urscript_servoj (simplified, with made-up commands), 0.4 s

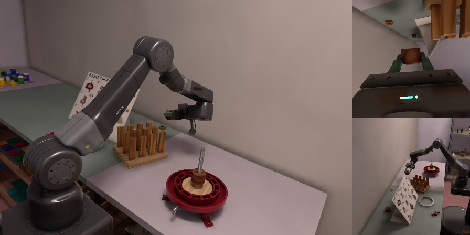R joints 9 56 58 71 78 69, 709 86 186, 21 90 -37, -97 22 0, 49. Torso joints 452. Base. Camera -245 -596 643, 77 52 -38, 60 -80 11
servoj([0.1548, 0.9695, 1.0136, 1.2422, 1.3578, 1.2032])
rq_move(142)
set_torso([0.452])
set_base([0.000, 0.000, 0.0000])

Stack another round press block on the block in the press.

servoj([0.3119, 0.8855, 1.1120, 1.1908, 1.4825, 1.1421])
rq_move(165)
set_base([0.000, 0.000, -0.0001])
